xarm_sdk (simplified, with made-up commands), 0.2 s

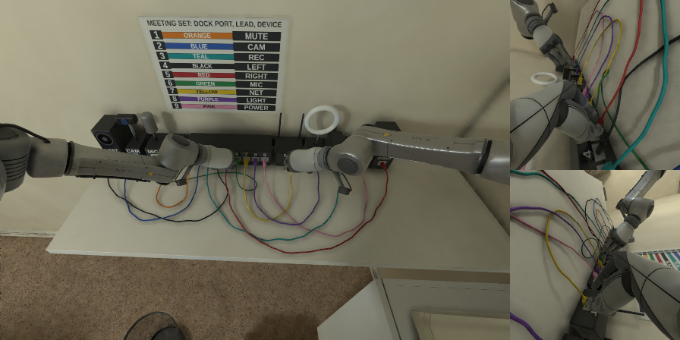R 659 -137 82, 64 -3 -77, 4 100 0, 8, tips 16 33 134, 17 68 135, 7 47 80, -11 43 71. L 705 101 44, 63 -4 -78, 6 100 0, 0, tips 17 -39 134, 17 -62 137, 7 -47 71, -11 -45 63. Base. Head 0 47. Camera 137 0 632, 68 0 -73, 0 -100 0
right.set_servo_cartesian([659.3, -137.2, 81.6, 179.9, 39.9, 177.4])
right.set_gripper_position(67)
right.move_thumb(15.7, 33.3, 134.4)
right.move_index(16.5, 68.1, 135.2)
right.move_middle(7.0, 47.3, 80.1)
right.move_ring(-10.7, 43.3, 71.0)
left.set_servo_cartesian([705.2, 100.9, 43.6, -179.9, 39.0, 176.6])
left.set_gripper_position(0)
left.move_thumb(16.6, -38.8, 134.3)
left.move_index(17.0, -61.9, 136.6)
left.move_middle(7.3, -47.5, 70.9)
left.move_ring(-10.9, -45.4, 63.5)
base.move(0.0, 0.0, 0.0)
head.move(-0.1, 46.9)

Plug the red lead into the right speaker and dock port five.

right.set_servo_cartesian([659.4, -137.3, 81.5, 179.8, 39.9, 177.3])
right.set_gripper_position(70)
right.move_thumb(15.8, 33.3, 134.5)
right.move_index(16.2, 68.5, 134.8)
right.move_middle(7.0, 47.5, 79.6)
right.move_ring(-10.7, 43.3, 71.1)
left.set_servo_cartesian([709.4, 100.4, 44.5, -179.9, 38.6, 175.9])
left.set_gripper_position(4)
left.move_thumb(19.6, -45.7, 132.3)
left.move_index(18.1, -53.8, 134.3)
left.move_middle(7.2, -47.6, 70.5)
